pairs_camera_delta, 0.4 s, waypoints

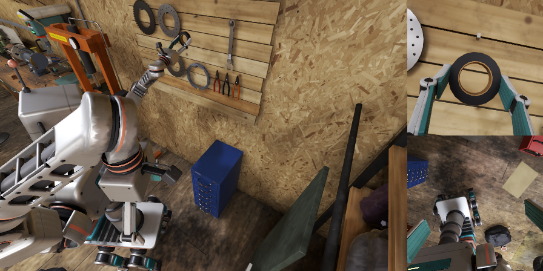R -131 172 454, 3 72 69, -7 69 -72, 144. L -119 -569 1127, 54 -79 31, 82 40 -42, 75. Camera 1879, -3 -72 -69

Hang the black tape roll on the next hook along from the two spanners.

R: position x=+0 y=+0 z=+0 grip=+1 | L: position x=+32 y=-77 z=-4 rotation rx=+3.9 ry=+2.0 rz=-2.7 grip=-10
